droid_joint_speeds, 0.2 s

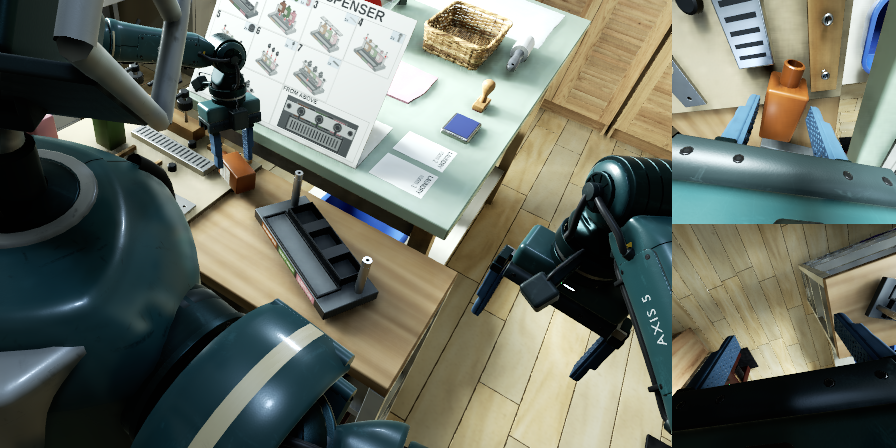R joints 110 76 -88 117 -75 107 -136, 358 -341 1080, 0 0 -100, 1 100 0, 110. L joints 81 44 -95 68 -79 76 94, 547 288 857, -6 -20 -98, 96 -29 0, 55. Torso joints 388. Base. Camera -88 -310 1536, 64 34 -69, 59 -79 16

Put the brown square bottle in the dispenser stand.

[0.00, 0.00, 0.00, 0.00, 0.00, 0.00, 0.00, 0.00, -0.10, -0.04, -0.01, -0.07, -0.02, -0.09, -0.05, 0.50, 0.000, 0.000, 0.000, 0.00]
